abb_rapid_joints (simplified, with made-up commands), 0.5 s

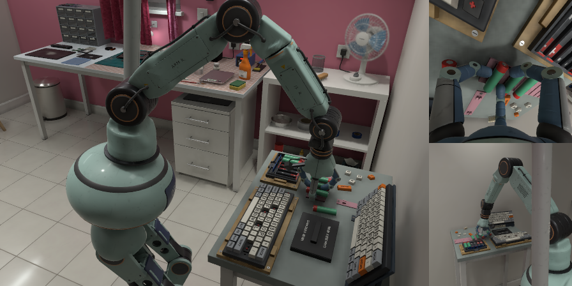R joints 10 39 98 17 36 -90, 518 -56 13, 6 14 -99, 40 90 15, 33, tips 0 -25 133, 21 12 133, -21 12 133. Torso joints 286. Base. Camera 224 -928 675, -1 87 -50, 100 2 0
MoveAbsJ [9.9,38.8,97.5,17.1,35.5,-89.9], v10, fine, tool0;
g_MoveTo 33.1;
Set_thumb [0.0,-24.6,133.0];
Set_index [21.3,12.5,132.8];
Set_middle [-21.1,12.3,132.7];
Set_torso [286.0];
Set_base [0.0,0.0,0.0];

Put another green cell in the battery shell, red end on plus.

g_MoveTo 19.2;
Set_thumb [0.0,-23.5,133.1];
Set_index [12.8,7.4,132.9];
Set_middle [-12.4,7.4,132.4];
